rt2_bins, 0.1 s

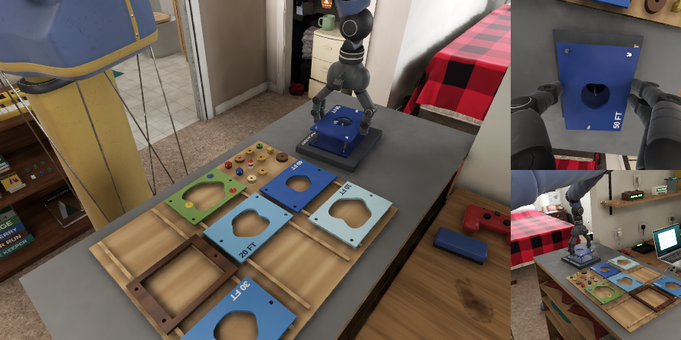R 815 108 949, 0 1 -100, -98 20 1, 113, tips 0 -68 177, 15 68 178, -15 68 178. Camera 953 -728 1438, -35 69 -63, 91 42 -4

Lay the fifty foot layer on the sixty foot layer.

0 128 128 120 128 128 128 90 128 128 128 128 128 128 128 128 128
